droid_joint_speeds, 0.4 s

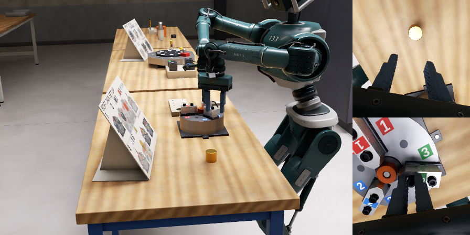R joints 109 24 -113 113 -79 70 99, 380 -58 128, 0 0 -100, -26 -96 0, 12. L joints 115 67 -109 115 100 -91 106, 400 308 197, 1 1 -100, 87 -50 0, 42. Torso joints 371. Base. Camera 671 1836 692, -8 -94 -32, -100 9 -2

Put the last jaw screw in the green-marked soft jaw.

[-0.02, -0.01, -0.01, 0.00, -0.03, -0.02, 0.01, 1.00, 0.00, 0.00, 0.00, 0.00, 0.00, 0.00, 0.00, 0.62, 0.000, 0.000, 0.000, 0.000]
